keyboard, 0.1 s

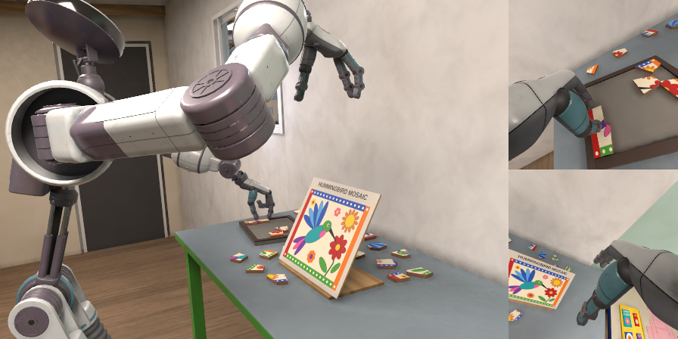R 179 -9 1054, 0 100 0, 97 0 24, 119, tips 21 -14 152, 30 130 154, 6 130 155. L 5 489 1781, 5 99 -15, -94 -1 -34, 21, tips 21 -30 153, 22 -87 155, 9 -54 91. Base. Camera 538, -1 16 99, 100 6 0

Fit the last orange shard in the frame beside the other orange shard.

L> r4 z2
